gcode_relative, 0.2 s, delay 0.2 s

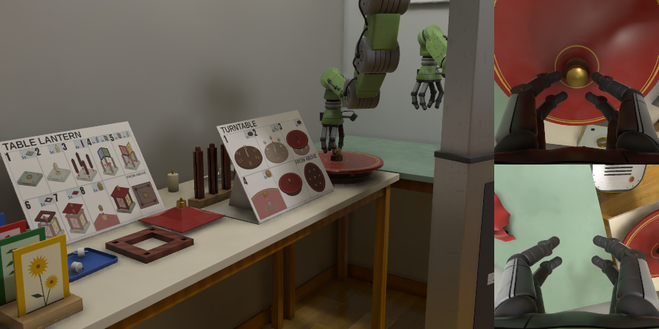R 390 -358 247, 0 0 -100, 0 100 0, 50, tips 18 -33 146, 18 33 146, -18 33 146, -18 -33 146. L 513 1 102, 0 0 -100, -52 86 0, 43, tips 18 29 147, 18 -29 147, -18 -23 145, -18 23 146. Base. Camera -1042 1330 514, 83 -51 -22, -53 -85 -2

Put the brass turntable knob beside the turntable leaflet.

T2 G91 G1 X-0.5 Y-7.0 Z0.2 A0.2 B-0.3 C-24.0 S41.0
